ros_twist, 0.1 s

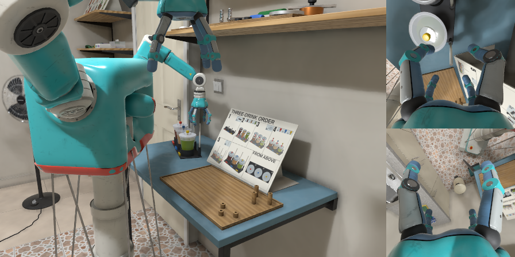R 301 -348 527, 0 0 -100, 54 84 0, 126, tips 0 -73 123, 72 0 123, 0 72 123, -72 0 123. L 260 606 196, 1 0 -100, 41 91 0, 81, tips 0 49 123, 46 0 124, 0 -46 124, -46 0 123. Base. Camera 374 -874 549, -10 96 -25, 99 10 0

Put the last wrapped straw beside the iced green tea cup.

right_twist: {linear: {x: 0.000, y: 0.000, z: 0.000}, angular: {x: 0.00, y: 0.00, z: 0.00}}
right_gripper: {position: 0.126}
right_thumb: {thumb_x: 0.000, thumb_y: 0.000, thumb_z: 0.000}
right_index: {index_x: 0.000, index_y: 0.000, index_z: 0.000}
right_middle: {middle_x: 0.000, middle_y: 0.000, middle_z: 0.000}
right_ring: {ring_x: 0.000, ring_y: 0.000, ring_z: 0.000}
left_twist: {linear: {x: -0.016, y: -0.110, z: 0.166}, angular: {x: 0.00, y: 0.00, z: 0.00}}
left_gripper: {position: 0.126}
left_thumb: {thumb_x: 0.000, thumb_y: 0.038, thumb_z: 0.001}
left_index: {index_x: 0.053, index_y: 0.000, index_z: -0.003}
left_middle: {middle_x: 0.000, middle_y: -0.052, middle_z: -0.003}
left_ring: {ring_x: -0.054, ring_y: 0.000, ring_z: -0.003}
cmd_vel: {linear: {x: 0.000, y: 0.000}, angular: {z: 0.00}}
